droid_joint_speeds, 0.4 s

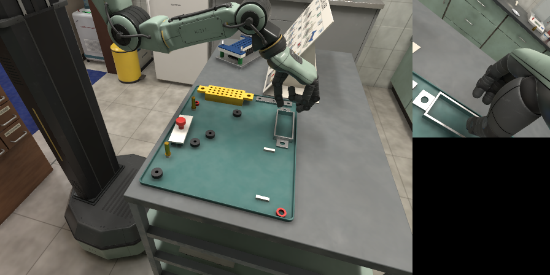R joints 1 22 87 3 -70 -5, 732 23 972, 4 0 -100, 100 7 4, 32, tips 20 31 149, 31 81 150, 8 82 150, -13 49 80. Torso joints 768. Camera 703 -604 1370, -24 70 -68, 94 34 1

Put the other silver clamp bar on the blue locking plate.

[0.00, -0.01, -0.08, 0.00, 0.09, -0.01, 0.72, 0.000, 0.000, 0.000, 0.000, 0.000, 0.000, 0.000, 0.000, 0.000, 0.000, 0.000, 0.000, 0.000]
